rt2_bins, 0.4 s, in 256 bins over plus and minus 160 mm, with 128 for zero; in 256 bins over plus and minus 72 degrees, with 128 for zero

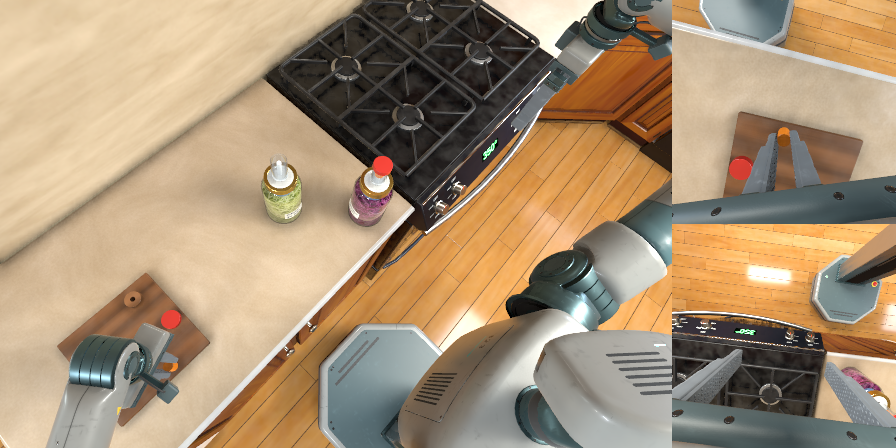R 335 -501 329, 0 0 -100, 0 100 0, 128. L 514 369 56, -1 0 -100, -39 92 0, 19. Base. Camera 306 179 913, 20 -31 -93, -71 -70 8

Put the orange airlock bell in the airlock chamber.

0 128 128 128 128 128 128 0 137 93 173 128 128 128 228 128 128 128
